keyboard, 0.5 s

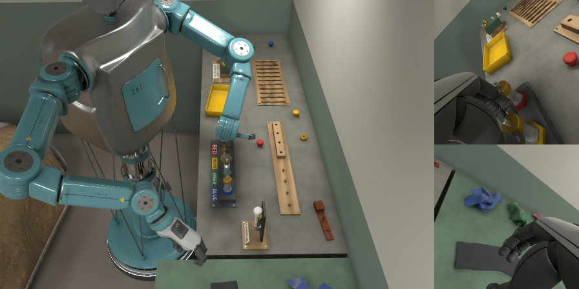R -85 937 525, 0 100 0, 87 0 -50, 42, tips 15 18 124, 24 75 126, 7 76 125. L 25 1045 1032, 0 100 0, 15 0 -99, 22, tips 16 -27 124, 25 -64 126, 7 -64 126. Base. Camera 1139, -1 71 71, 100 1 0

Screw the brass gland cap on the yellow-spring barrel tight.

L> f1 e10 x15 thumb 0 4 1 index 0 -2 1 middle -1 -2 0
